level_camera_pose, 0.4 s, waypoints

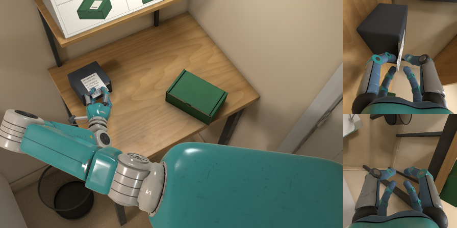R 322 1249 512, -61 67 42, 1 -52 85, 28, tips 0 -21 123, 21 0 123, 0 21 123, -21 0 123. L -188 1093 705, -8 15 98, -77 -63 3, 28, tips 0 21 123, 21 0 123, 0 -21 123, -20 0 123. Base. Camera 2031, 5 87 50, 100 -6 0
R581812378439567542501448585028t500500500i500500500m500500500r500500500 L453773426492515598423437503028t500500500i500500500m500500500r500500500 B500500500

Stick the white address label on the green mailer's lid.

L453773426492515598423437503013t500491500i494500501m500508500r507500500
